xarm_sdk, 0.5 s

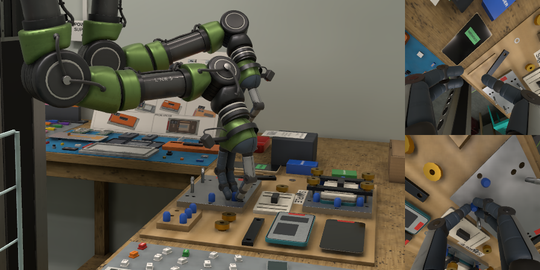R 415 30 39, 0 0 -100, -79 62 1, 3, tips 0 -11 146, 12 9 147, -12 10 147. L 366 341 129, 0 0 -100, 68 -73 0, 28, tips 0 23 129, 12 -22 130, -12 -22 130. Base. Camera 669 -1224 411, -25 95 -20, 97 26 3
right.set_servo_cartesian([414.5, 29.5, 38.8, 179.7, 0.1, -128.0])
right.set_gripper_position(22)
right.move_thumb(0.0, -10.6, 145.7)
right.move_index(11.5, 8.9, 147.0)
right.move_middle(-11.5, 10.4, 146.9)
left.set_servo_cartesian([365.8, 340.8, 129.2, 179.8, 0.1, 42.9])
left.set_gripper_position(191)
left.move_thumb(0.0, 23.2, 129.1)
left.move_index(11.5, -22.2, 130.4)
left.move_middle(-11.5, -22.2, 130.4)
base.move(0.0, 0.0, 0.0)

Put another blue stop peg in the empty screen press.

right.set_servo_cartesian([414.4, 29.5, 40.0, 179.7, 0.1, -128.0])
right.set_gripper_position(69)
right.move_thumb(0.0, -14.9, 145.9)
right.move_index(11.5, 13.2, 147.1)
right.move_middle(-11.5, 14.5, 146.7)
left.set_servo_cartesian([366.0, 341.0, 129.0, 179.8, 0.1, 42.9])
left.set_gripper_position(194)
left.move_thumb(0.0, 23.4, 129.2)
left.move_index(11.5, -22.5, 130.6)
left.move_middle(-11.5, -22.5, 130.6)
base.move(0.1, -0.1, 0.0)
